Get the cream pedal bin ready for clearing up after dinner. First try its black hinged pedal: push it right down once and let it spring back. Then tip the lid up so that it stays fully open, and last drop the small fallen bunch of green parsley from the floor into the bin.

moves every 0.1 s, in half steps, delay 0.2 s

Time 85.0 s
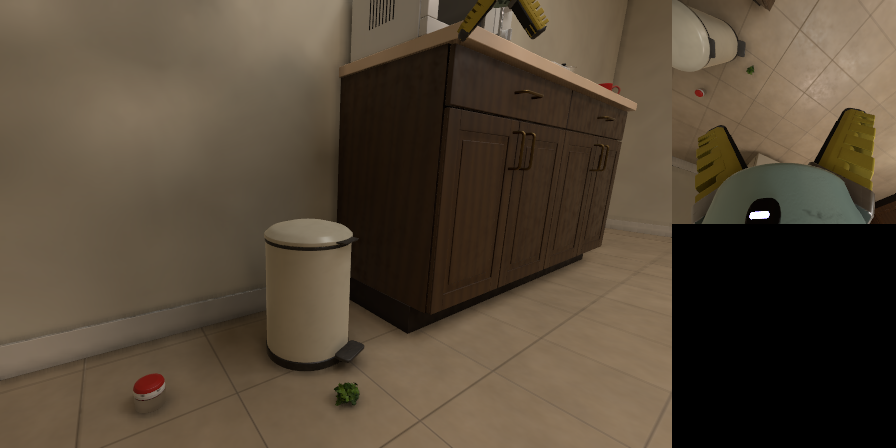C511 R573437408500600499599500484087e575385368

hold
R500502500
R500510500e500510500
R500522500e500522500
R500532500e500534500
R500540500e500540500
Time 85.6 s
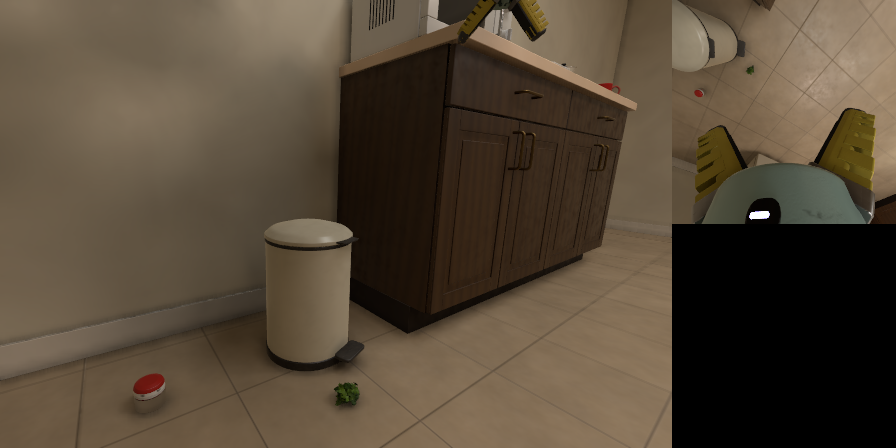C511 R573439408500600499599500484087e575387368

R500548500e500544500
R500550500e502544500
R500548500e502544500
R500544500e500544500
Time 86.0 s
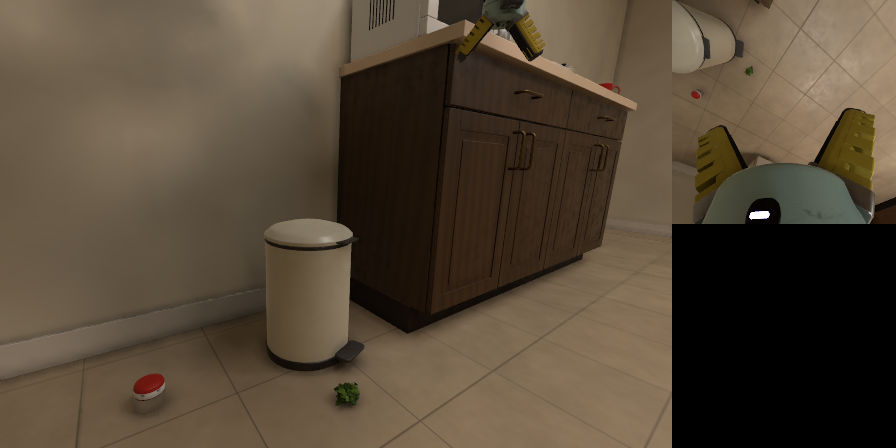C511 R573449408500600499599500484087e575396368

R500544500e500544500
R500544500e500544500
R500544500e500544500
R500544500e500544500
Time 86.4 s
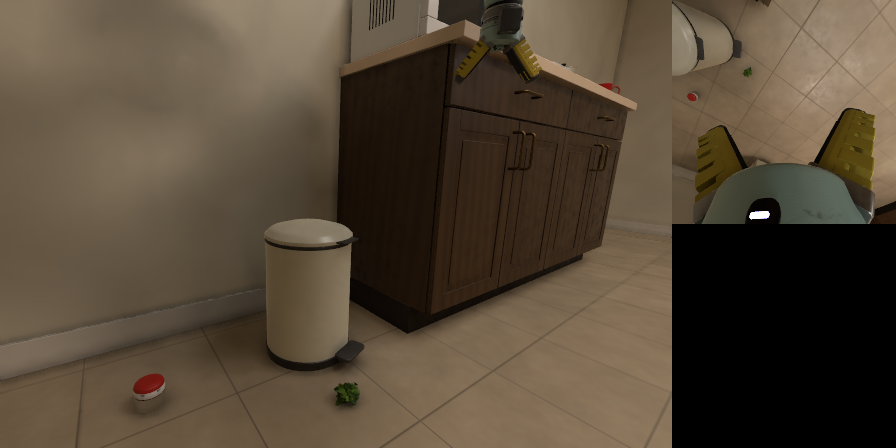C511 R573459409500600500599500484087e575405368

R500544500e500544500
R500542500e498542500
R500538498e498540500
R500538500e500540498
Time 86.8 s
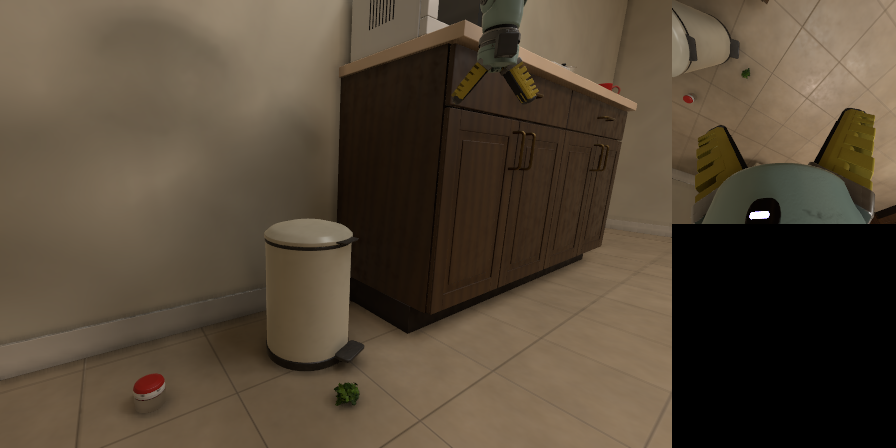C511 R573467409500600499599500484087e575412368

R500544500e500544500
R500544500e500544500
R500542500e500542500
R500542500e500542500
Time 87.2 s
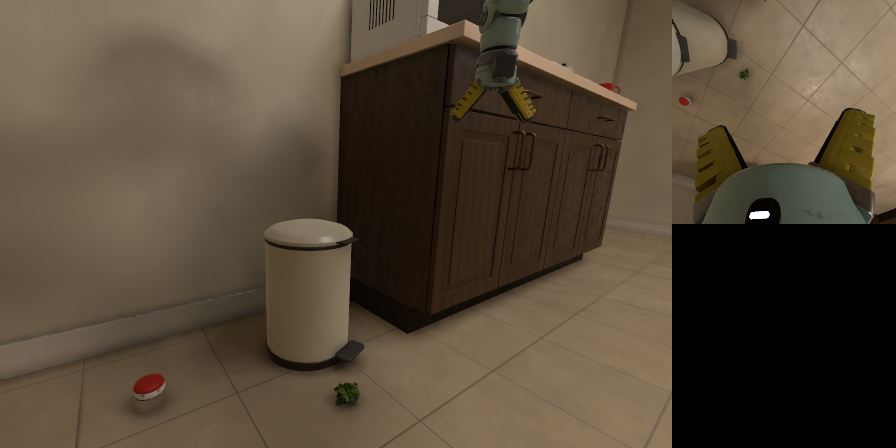C511 R573477408500600499599500484087e575424368

R500542500e500542500
R500540500e500542500
R500538500e500542500
R500532500e498540500
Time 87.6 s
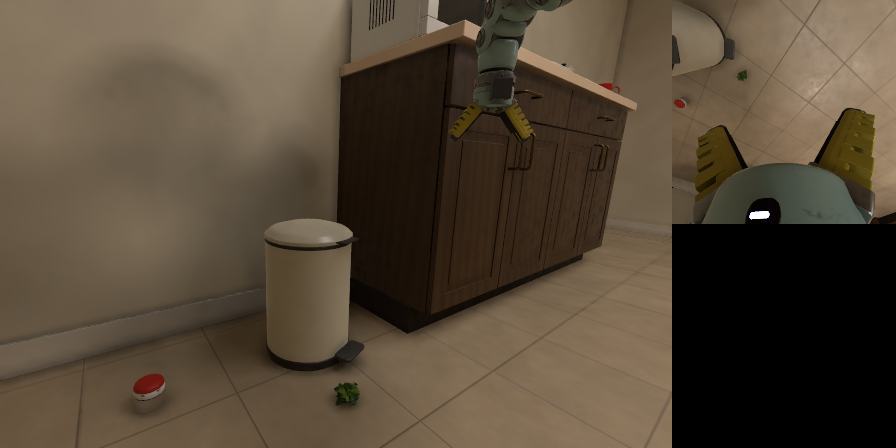C511 R573486408500600499599500484087e575433368

R500522500e498530500
R500510502
R500504502
hold
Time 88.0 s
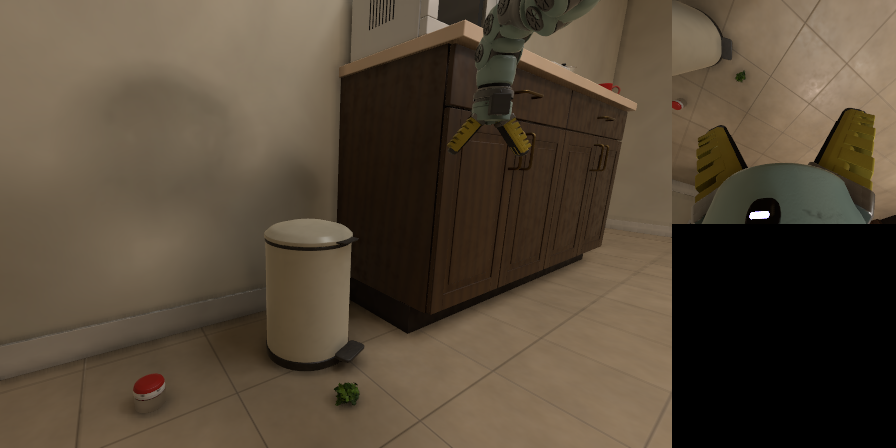C511 R573490408500600499599500484087e575438368

hold
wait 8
R500504500
R500512500e498510500
R500518500e498520500
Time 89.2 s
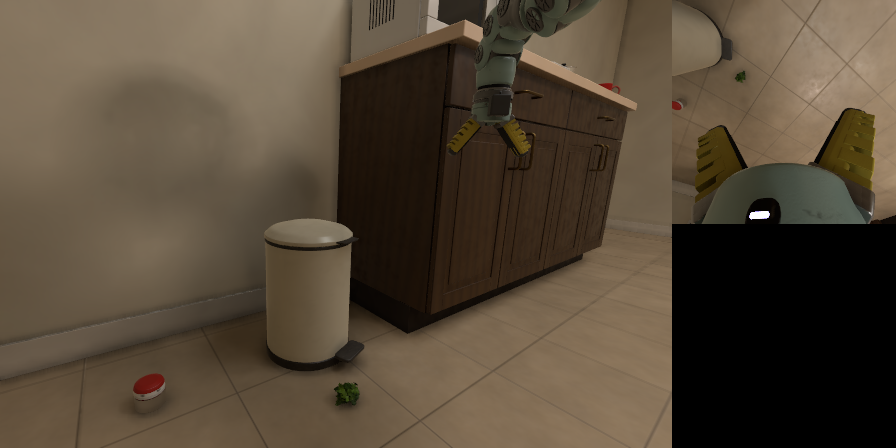C511 R573491409500600499599500484087e575439368

R500524500e500526500
R500530500e500532500
R500536500e500538500
R500542500e500542500
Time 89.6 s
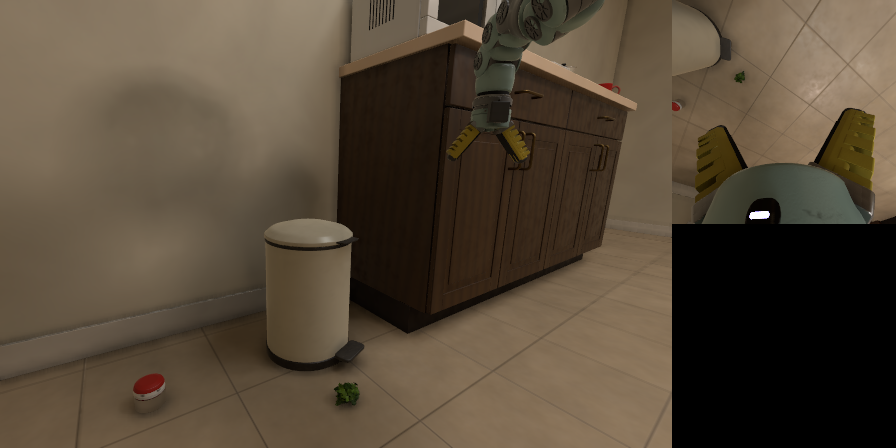C511 R573495409500600499599500484087e575444368

R500548500e500544500
R500554500e502544498
R500548500e502542498
R500542498e500542500
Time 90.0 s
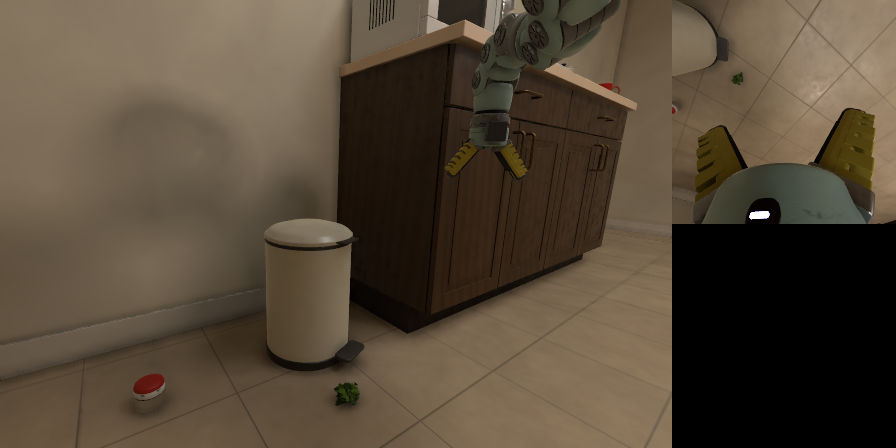C511 R573505409500600499599500484087e575453368

R500540498e498542500
R500542500e500542500
R500542500e500542500
R500544500e500542500
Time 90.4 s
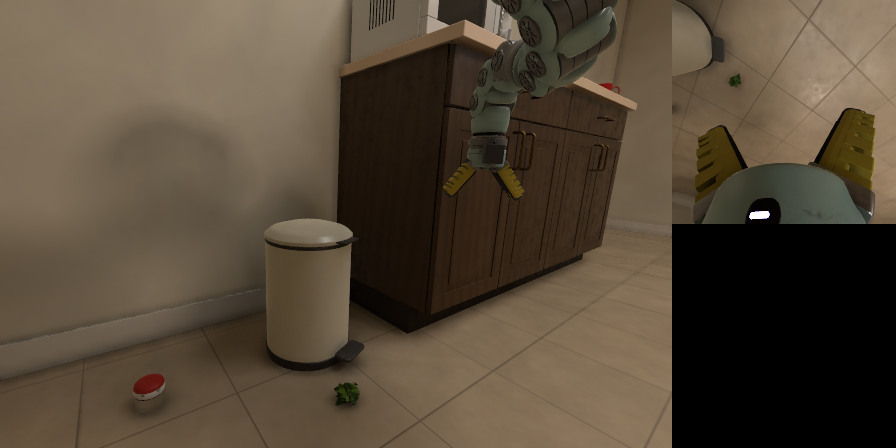C511 R573514408500600499599500484087e575462368

R500540500e500540500
R500538500e500540500
R500542500e500542500
R500542500e500542500
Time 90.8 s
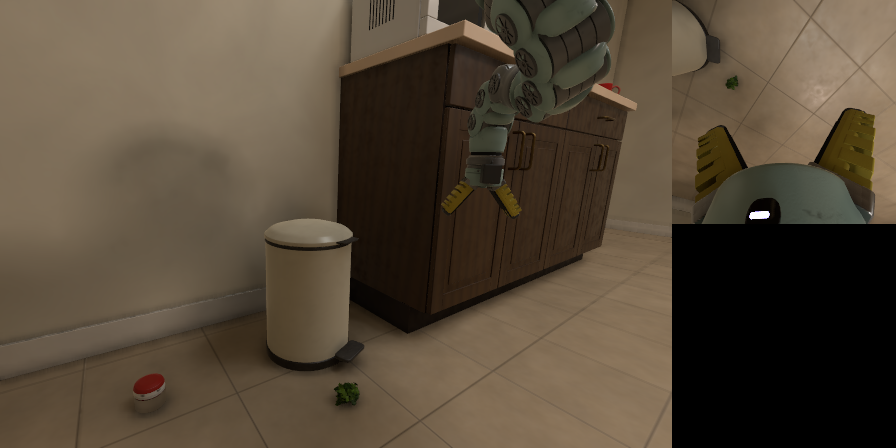C511 R573522409500600499599500484087e575469368

R500540500e500540500
R500540500e500540500
R500540500e500540500
R500540498e500540500
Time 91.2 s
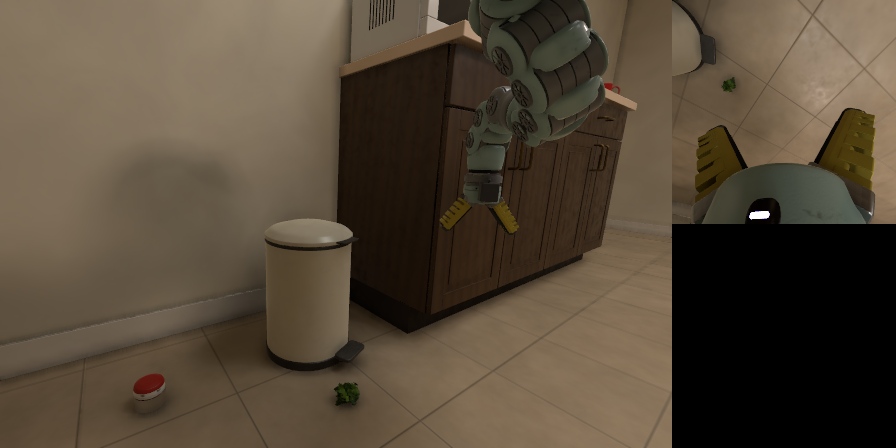C511 R573532409500600499599500484087e575480368

R500540500e500540500
R500540500e500540500
R500540500e500540500
R500540500e500540500
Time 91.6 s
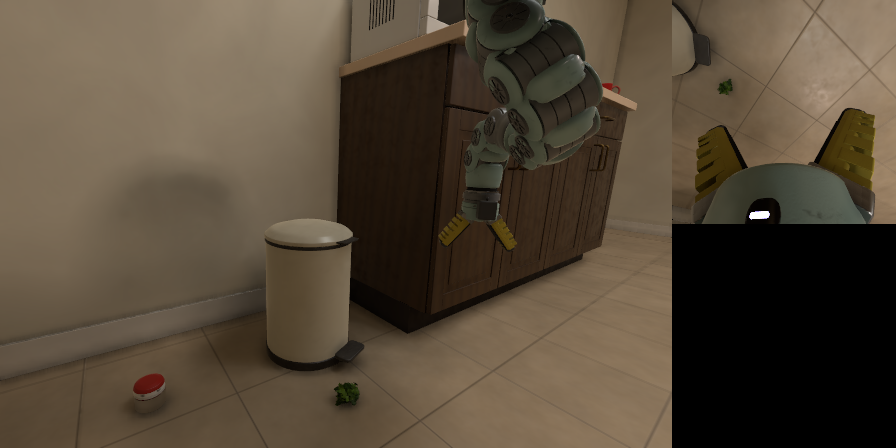C511 R573540409500600499599500484087e575488368

R500540500e500540500
R500540500e500540500
R500540500e500540500
R500540500e500540500
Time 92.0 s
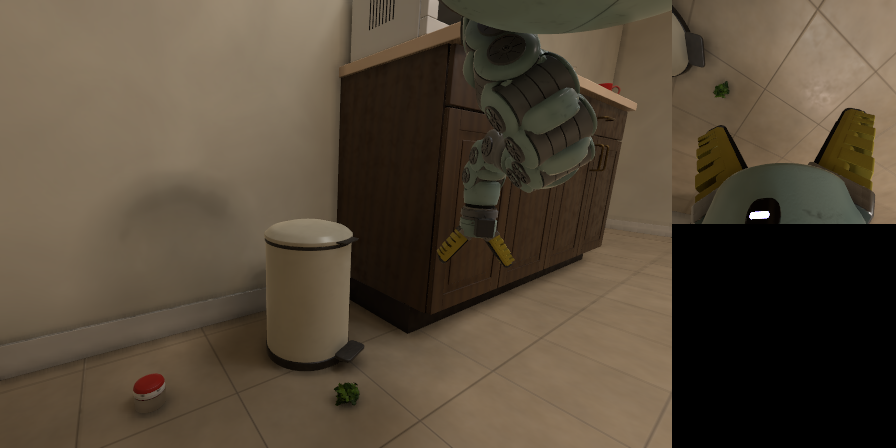C511 R573549409500600499599500484087e575497368

R500538500e500540500
R500540500e500542500
R500544500e500544500
R500544500e500544500
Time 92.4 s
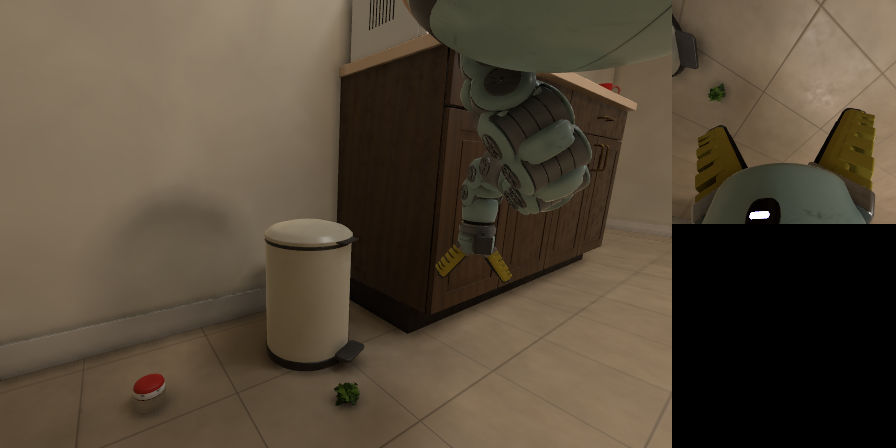C511 R573557409500600499599500484087e575505368

R500544500e500542500
R500542500e500542500
R500544500e500542500
R500542500e500542500
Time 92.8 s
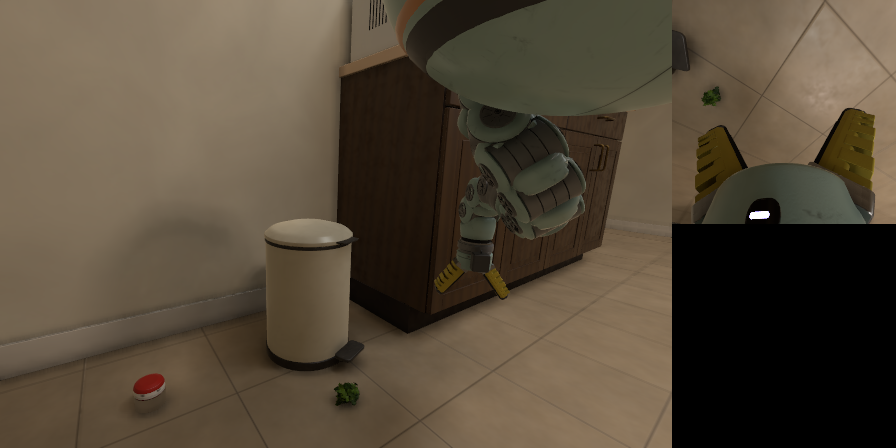C511 R573567409500600499599500484087e575515368

R500540500e500542500
R500542500e500542500
R500540500e500542500
R500540500e498542500
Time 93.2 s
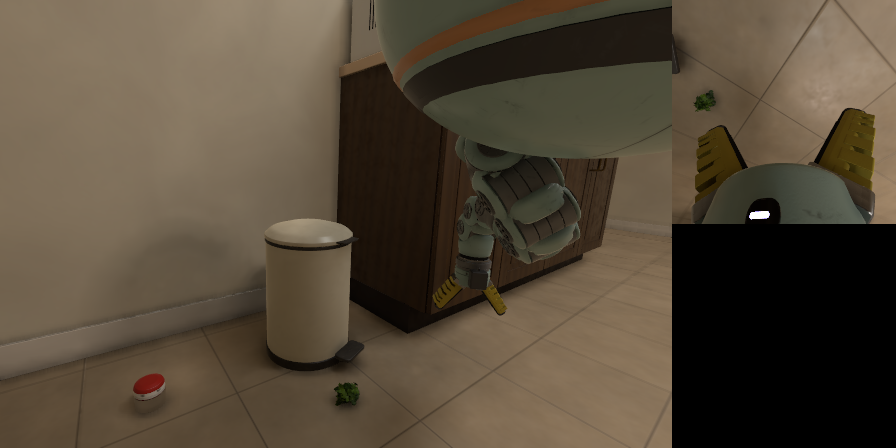C511 R573576409500600499599500484087e575524368

R500542500e500542500
R498540500e500542500
R500534500e498542500
R500528500e498536500
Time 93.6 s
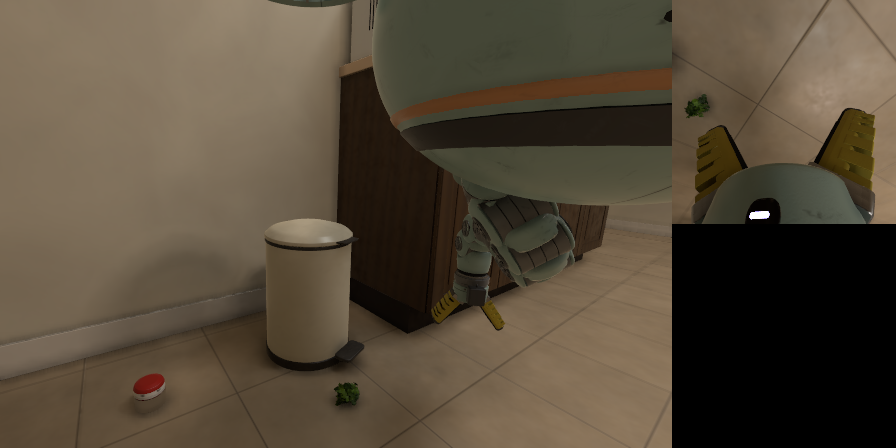C511 R573585409500600499599500484087e575533368

R500522500e498526500
R500516500e500514500
Re500506500
hold
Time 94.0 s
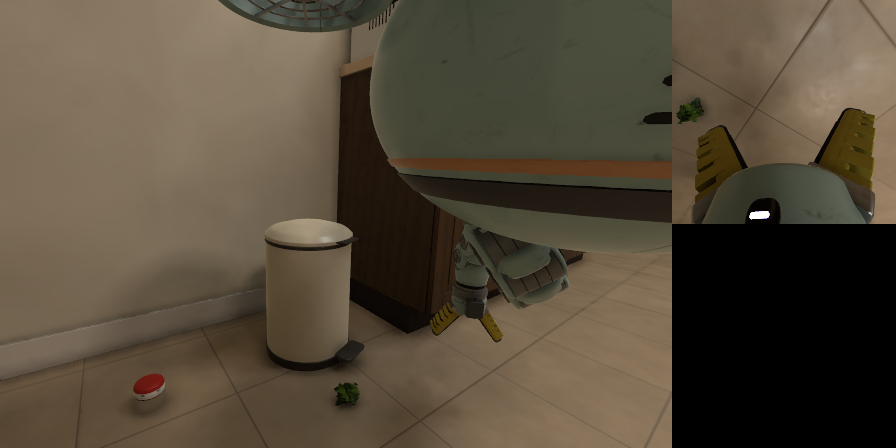C511 R573590408500600499599500483087e575538368

hold
R498504504500498500460
R491512511501494504460e513502508
R481522524505488507460e524502515
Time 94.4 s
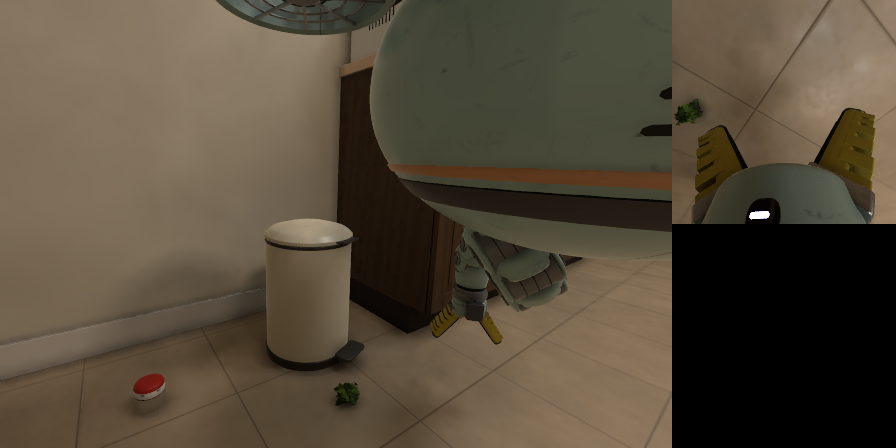C511 R573590408500600499599500484087e575539369

R471532537509480511500e523508525
R460538545510474513500
R447536548514470516460
R439532547518468514460
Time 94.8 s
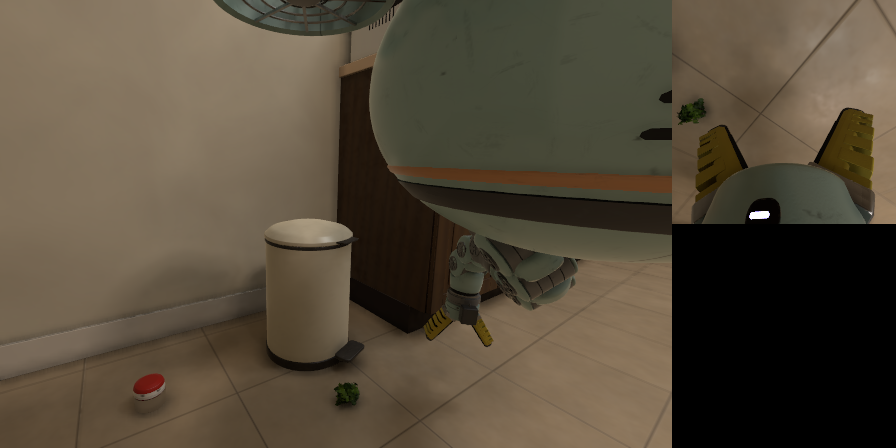C511 R569596414494600503600506495080e579541374

R436526540521468513460
R433522536521468513460
R433520534519468511460
R433520538521466511460
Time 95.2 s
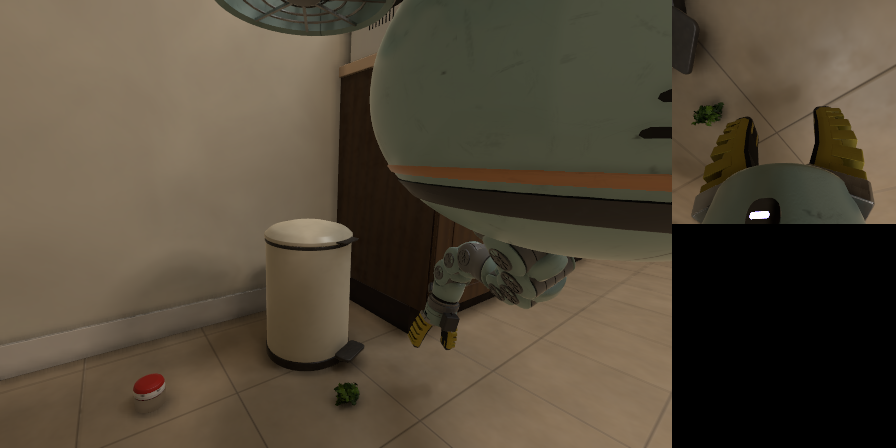C511 R558602423484598511598514516054e578544379

R433518538521466511464
R431518537521468511500
R429518535523468509500
R427518531521468509500
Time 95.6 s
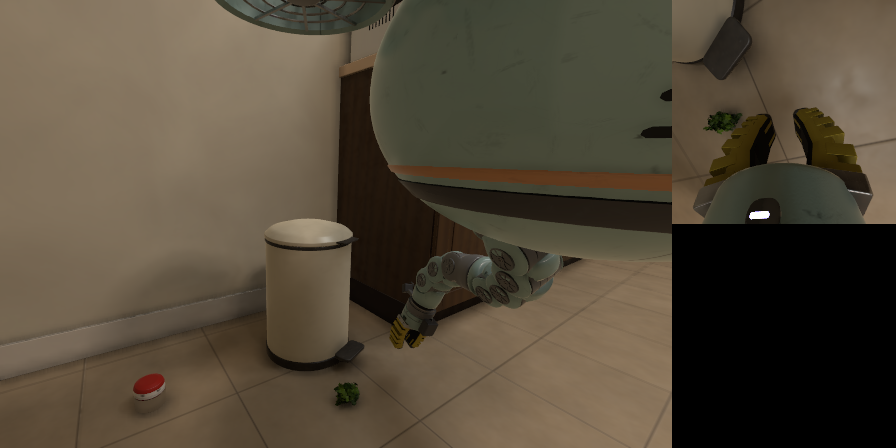C511 R542607432471594520588518544015e573548386

R426514529521468509500
R424510528523470509500
R431508521522472505500
R435506518522474505500
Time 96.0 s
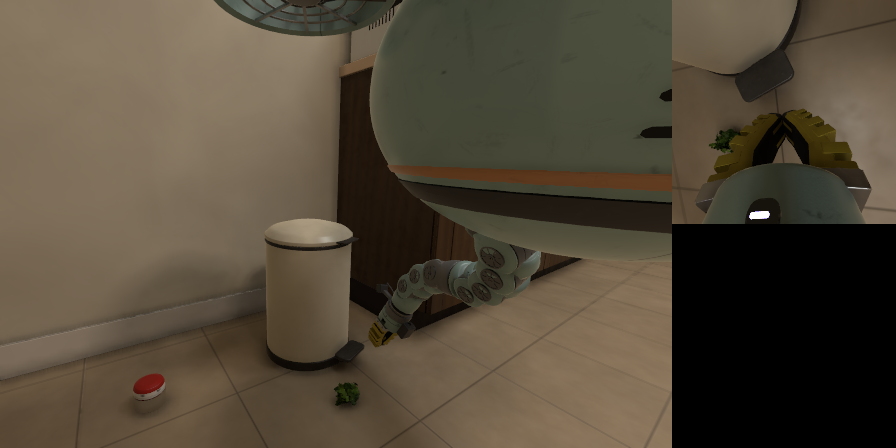C511 R529610439461589525576516563000e568551391

R450514512514482504500
R467522508508490501500
R485516504
R496504501
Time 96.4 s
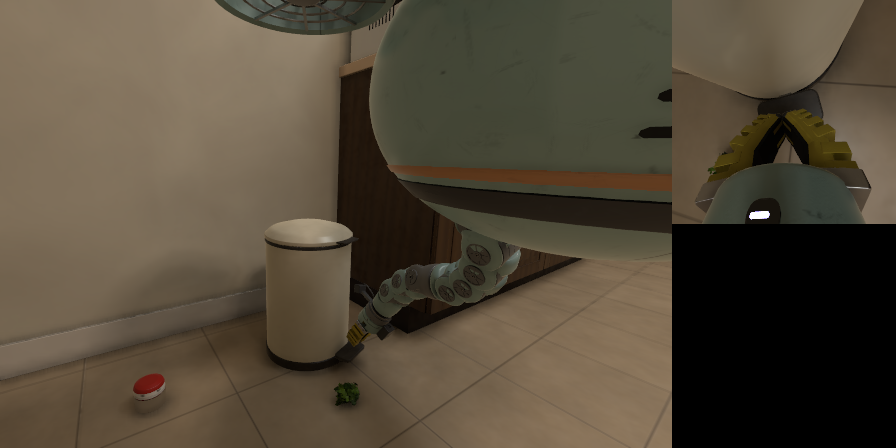C511 R515613443453583529563509577000e560553396

hold
hold
hold
hold
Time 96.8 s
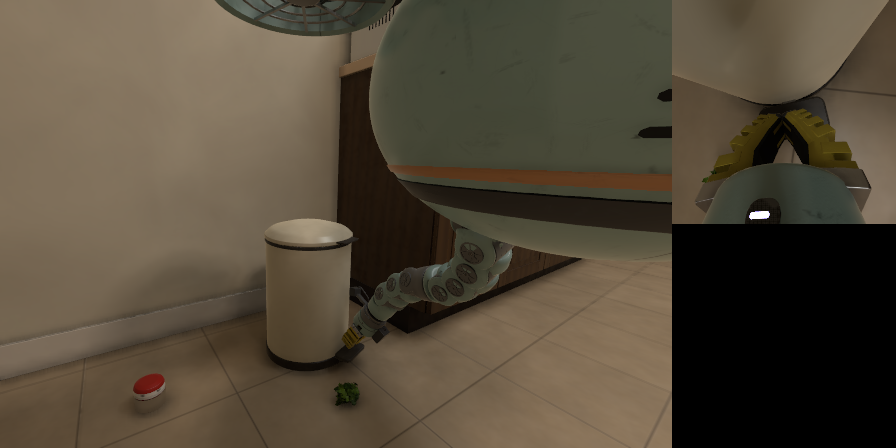C511 R513615443453583530562507578000e558553397

R500502502
R504506502
R506508501
R506508499
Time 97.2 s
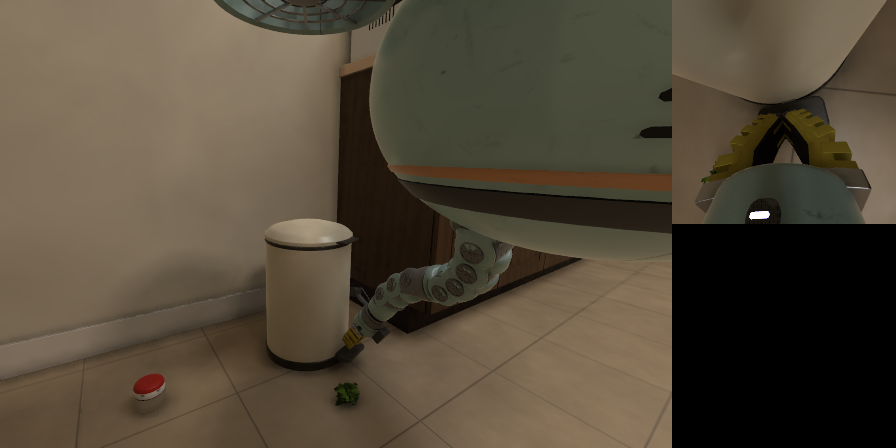C511 R514615444453583530562507578000e558553397

R504508499
R504508501
R502508500
R504508501
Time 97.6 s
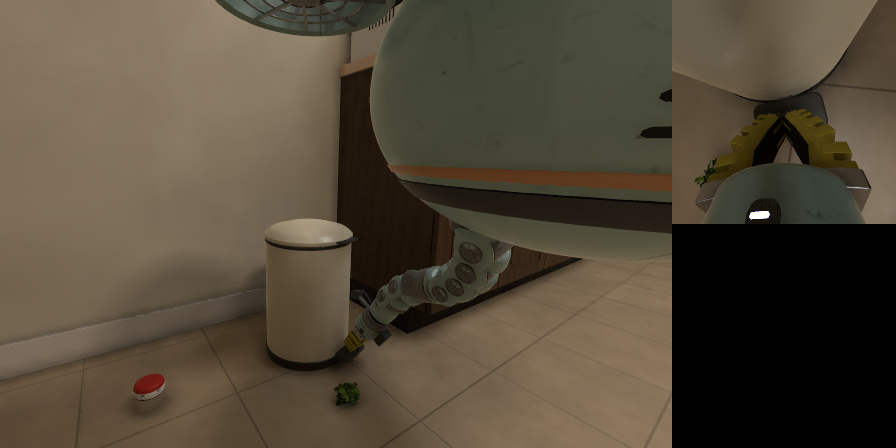C511 R515617443453583530562507578000e558554397

R504508501
R502510500
R500512500
R500512500
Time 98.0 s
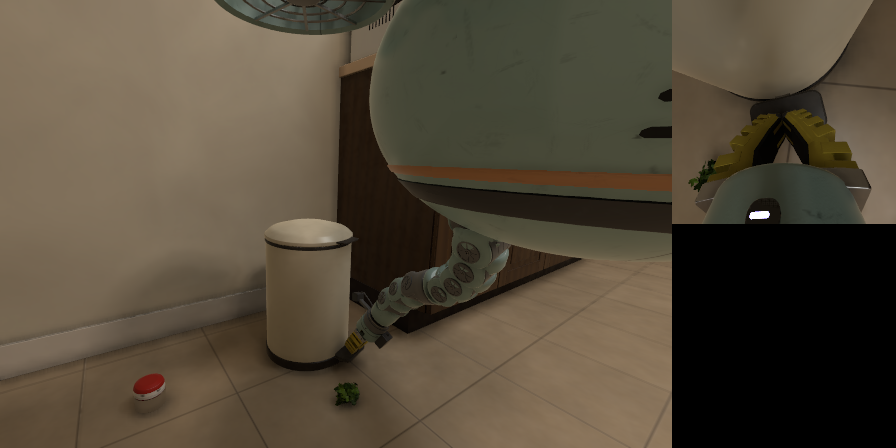C511 R515619444453583530562507578000e558554397

R500514500
R500516500
R500518500
R500520500
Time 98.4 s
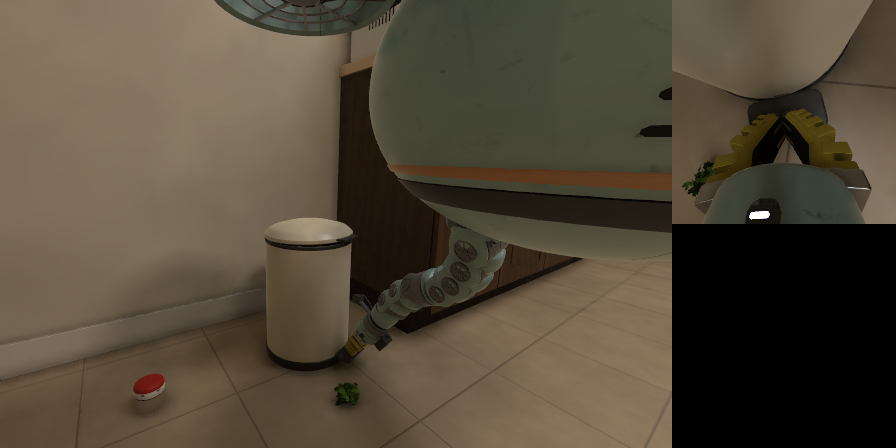C511 R515621444453583530562507578000e557555398

R500520500
R500518500498500500500
R500518500
R500518500
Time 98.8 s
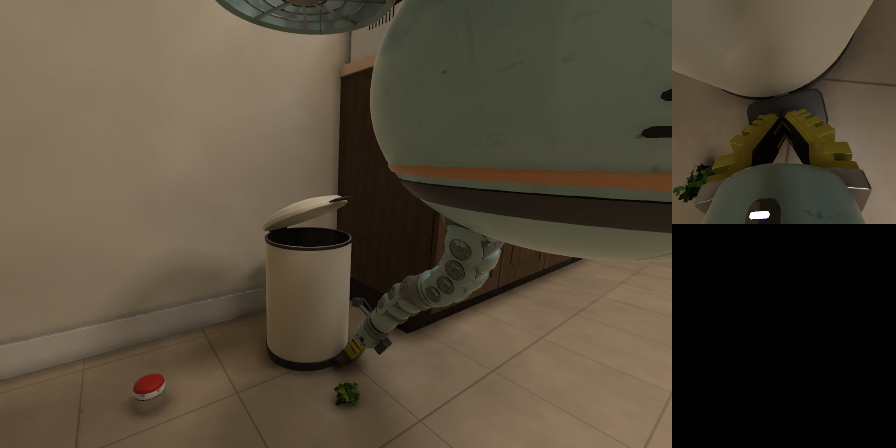C511 R515623444453583530562507578000e555555399

R500518500
R500516500
R502514500
R502514500
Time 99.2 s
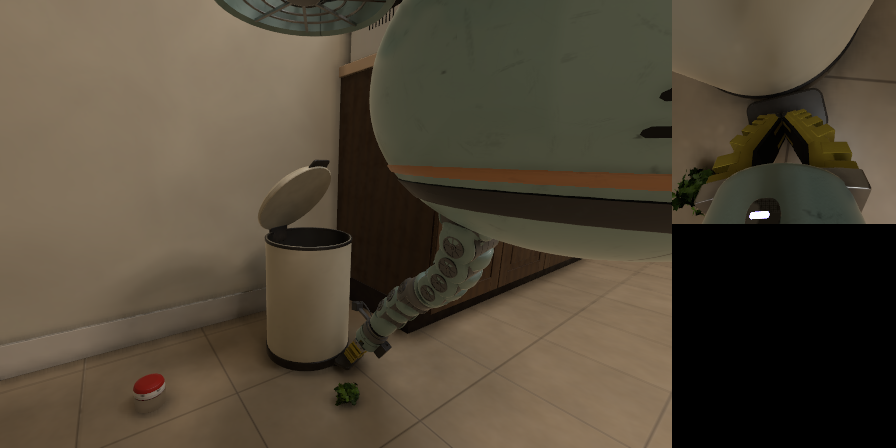C511 R515626444453583530562507578000e553556400

R502516500
R502516500
R502498500
R500500502500500500500
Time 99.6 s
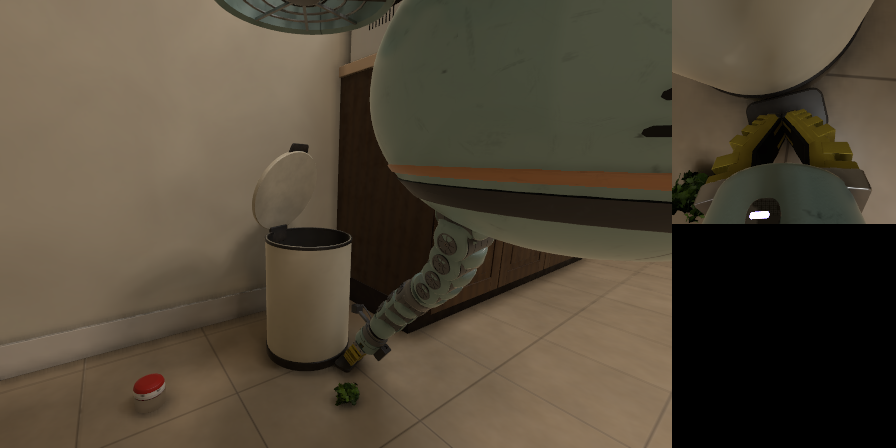C511 R515628444453583530562508578000e552555402

hold
hold
hold
hold
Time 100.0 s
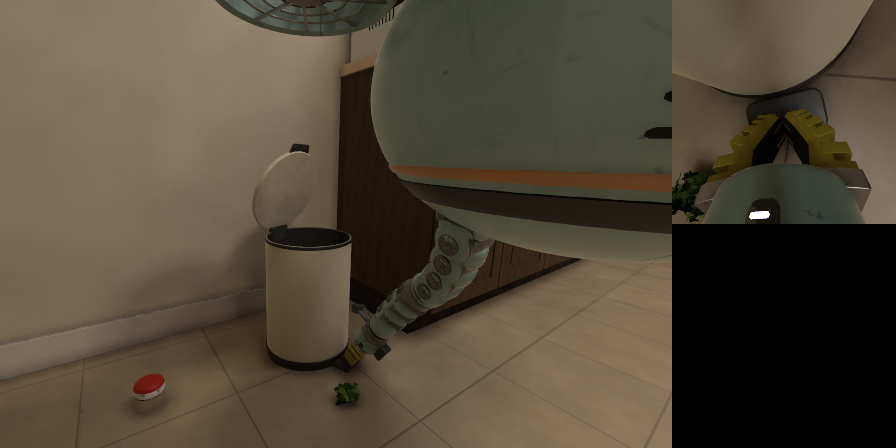C511 R515627444453583530562507578000e552556401

R500482502
R502462500
R504442499e544484486
R506428497e551476493
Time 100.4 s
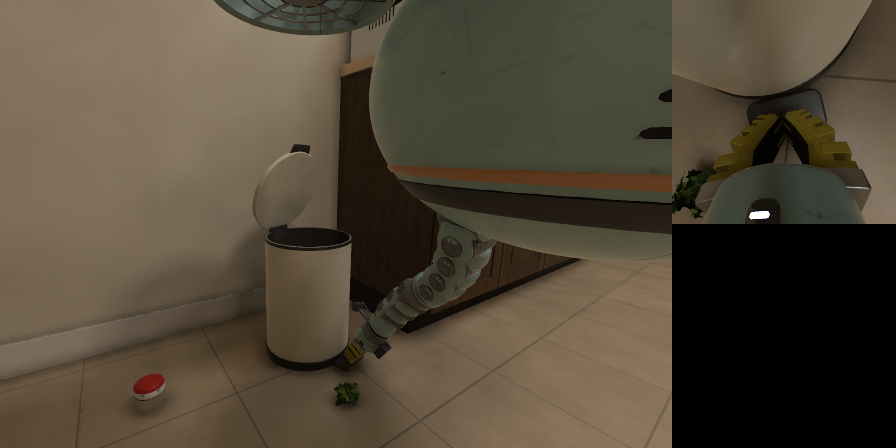C511 R515625444453583530562507578000e553556401

R504414499503496508500e555470493
R508406499506490515500e560468492
R508400501510486519500e559466494
R506398501511484522500
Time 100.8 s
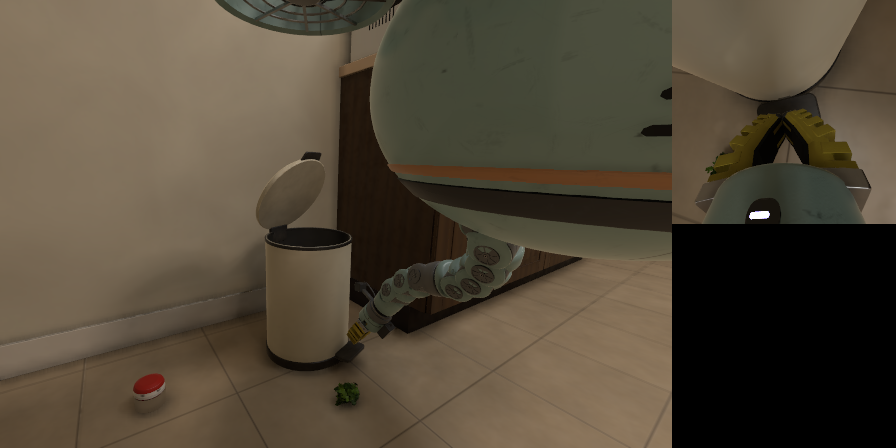C511 R517606444449580530560508580000e567549397

R504398501511482524500
R502398500513482524500
R498398504513482524500
R493398505513482522500
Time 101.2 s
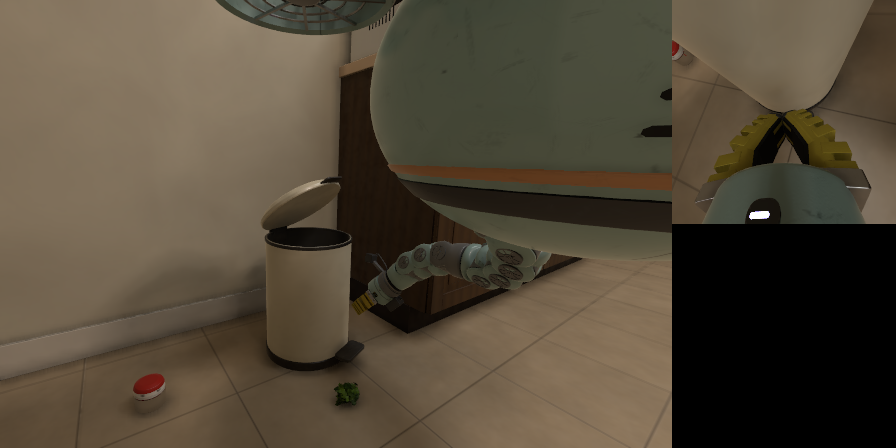C511 R518587444436571530551509586000e576543396

R491402509513484522500
R489408509514486520500e509482507
R489424509510488517500e507486511
R491444505506490513500
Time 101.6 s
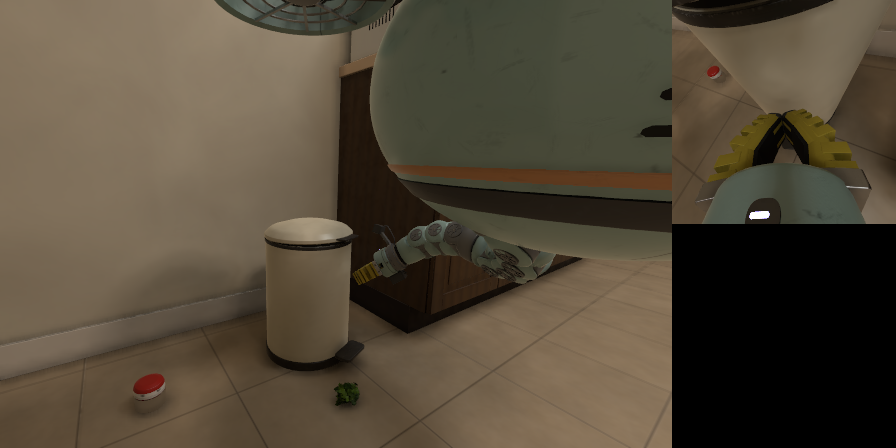C511 R517564445422555529539507592000e581537396

R494466503505494509500
hold
hold
hold
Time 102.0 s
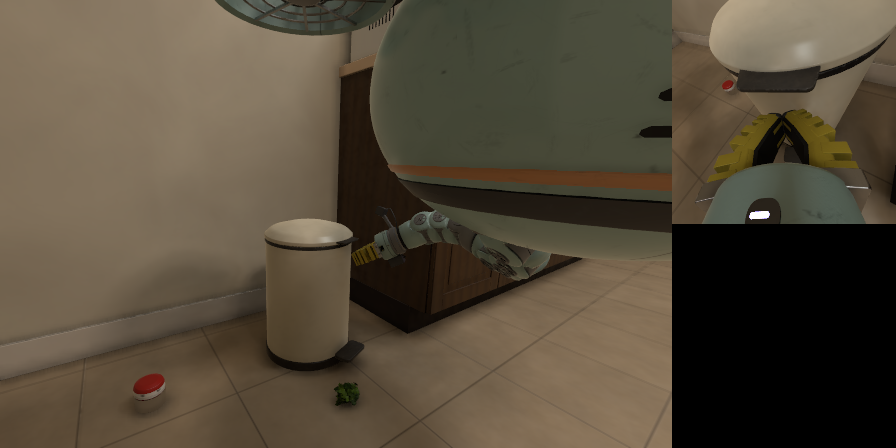C511 R515556446417549527534505594000e581535398

R491488505500498502500
R485474510501496504500
R487464510501494504500
R491458505503494506500
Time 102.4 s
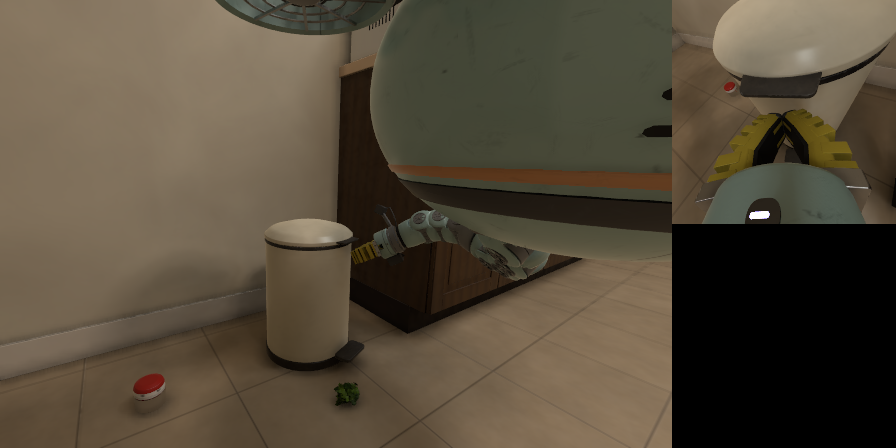C511 R514554446416548526533506594000e581535398

R496444503503494508500
R493428505505494511500
R487416510505492511500e501474536
R482408516504490513500e498470546
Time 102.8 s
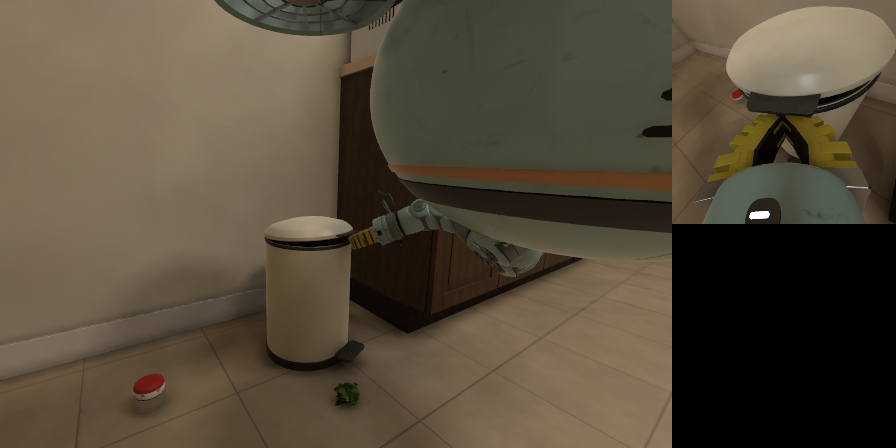C511 R513544447413543524529505596000e580534402

R475406521506492513500e493466552
R469408524505496511500
R460412525505498509500
R456416529505500509500
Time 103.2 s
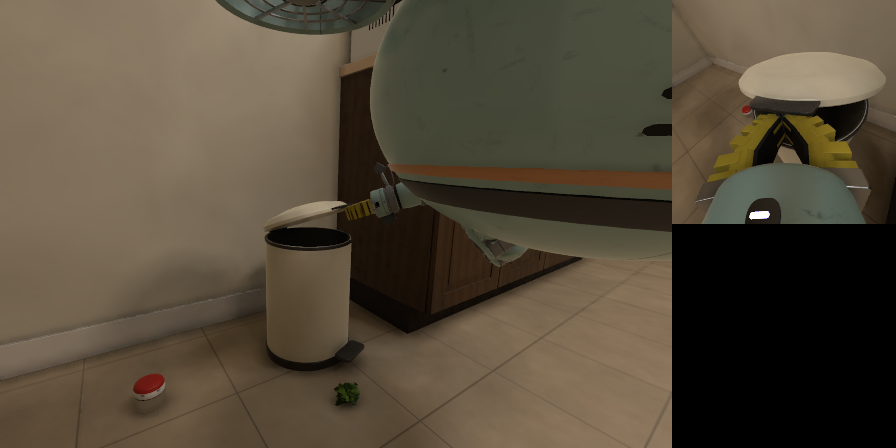C511 R509525451409535520523504597000e580527411

R449422532505502507500
R445424535505502507500
R441430537503504506500
R436436540503504506500
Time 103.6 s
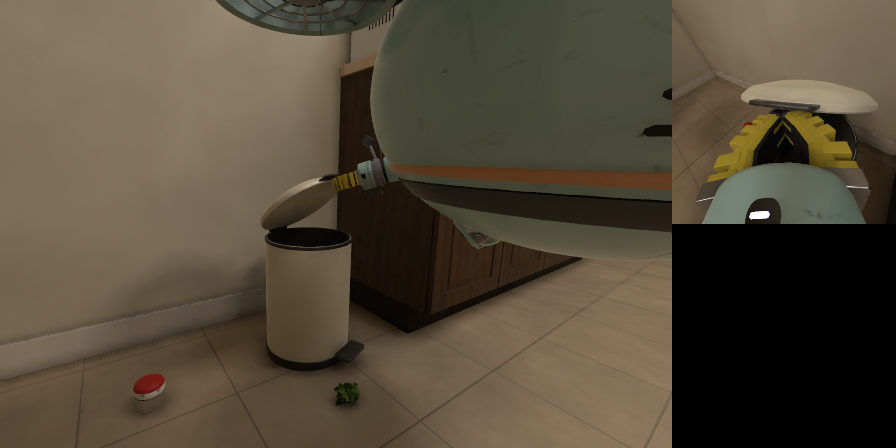C511 R498506458407530521523502597000e571516427

R432442544505506507500
R430450545503508504500
R425456547503508504500
R425464551503508504500
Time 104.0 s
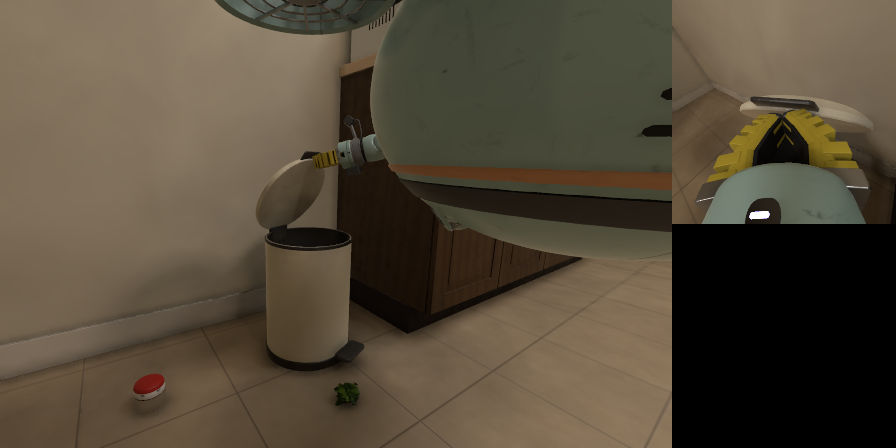C511 R483493467407526525526501597000e557507436

R423472552502508502500
R423478550502510502500
R430488545502510502500
R441494539502508500500
